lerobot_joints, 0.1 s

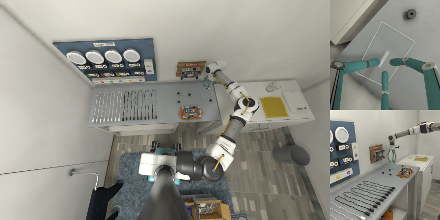R joints 96 37 -108 68 98 -76 -85, 734 -326 61, -1 0 -100, -42 91 0, 23, tips 0 -18 199, 15 9 199, -16 9 199. Torso joints 343. Base. Camera 108 4 1044, 34 4 -94, 10 -99 0
{"j1.pos": 96.2, "j2.pos": 37.2, "j3.pos": -108.1, "j4.pos": 68.1, "j5.pos": 98.4, "j6.pos": -75.6, "j7.pos": -85.1, "grip.pos": 13, "thumb_x.pos": 0.0, "thumb_y.pos": -18.3, "thumb_z.pos": 199.1, "index_x.pos": 15.2, "index_y.pos": 9.3, "index_z.pos": 199.2, "middle_x.pos": -15.7, "middle_y.pos": 9.1, "middle_z.pos": 199.2, "t1.pos": 342.8, "forward.pos": 0.0, "left.pos": 0.0, "turn_left.pos": 0.0}

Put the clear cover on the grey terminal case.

{"j1.pos": 96.0, "j2.pos": 37.1, "j3.pos": -108.1, "j4.pos": 68.0, "j5.pos": 98.3, "j6.pos": -75.4, "j7.pos": -85.2, "grip.pos": 13, "thumb_x.pos": 0.0, "thumb_y.pos": -17.9, "thumb_z.pos": 199.0, "index_x.pos": 14.9, "index_y.pos": 9.3, "index_z.pos": 199.3, "middle_x.pos": -15.4, "middle_y.pos": 8.4, "middle_z.pos": 199.3, "t1.pos": 342.8, "forward.pos": 0.0, "left.pos": 0.0, "turn_left.pos": 0.0}
